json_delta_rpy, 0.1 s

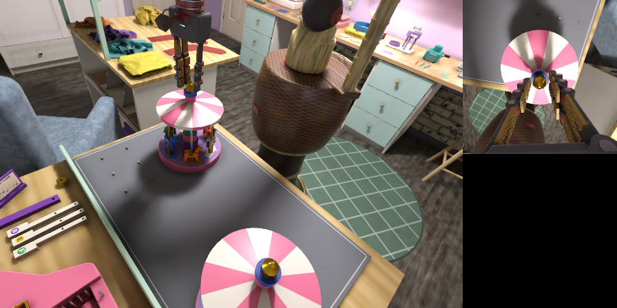R 524 162 273, 0 0 -100, 62 -79 0, 35. Camera 638 780 618, -29 -66 -70, -95 29 12

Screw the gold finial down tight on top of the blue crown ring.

{"arm": {"position": {"x": 0.1, "y": -0.3, "z": -0.4}, "rotation": {"roll": 0.0, "pitch": 0.0, "yaw": 10.9}}}
